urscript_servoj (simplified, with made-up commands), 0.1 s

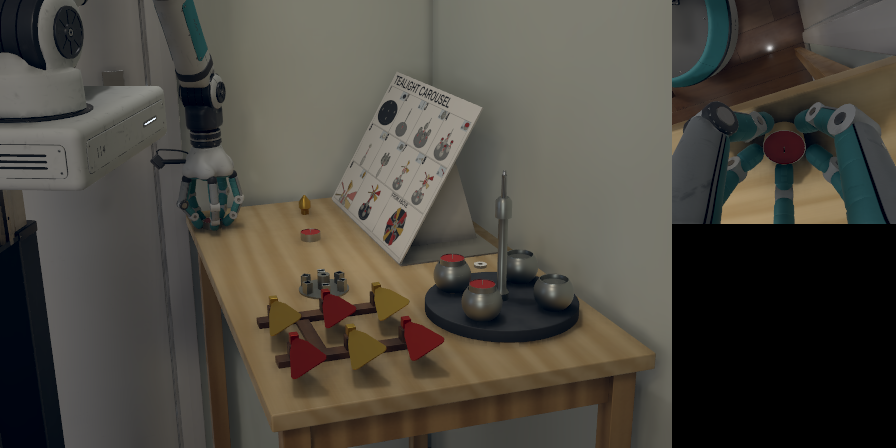R joints -84 56 96 0 28 41, 122 540 798, 0 0 -100, 74 68 0, 41, tips 0 -28 146, 27 -9 147, 17 24 147, -16 23 147, -26 -8 147. Torso joints 758. Base. Camera 655 -1158 1357, -16 94 -31, 99 16 -3
servoj([-1.4574, 0.9814, 1.6675, -0.0049, 0.4888, 0.7185])
rq_move(189)
set_thumb([0.000, -0.028, 0.146])
set_index([0.027, -0.009, 0.147])
set_middle([0.017, 0.024, 0.147])
set_ring([-0.016, 0.023, 0.147])
set_little([-0.026, -0.008, 0.147])
set_torso([0.758])
set_base([0.000, 0.000, 0.0000])

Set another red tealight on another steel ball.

rq_move(222)
set_thumb([0.000, -0.023, 0.146])
set_index([0.022, -0.007, 0.147])
set_middle([0.014, 0.020, 0.147])
set_ring([-0.013, 0.018, 0.147])
set_little([-0.020, -0.006, 0.147])
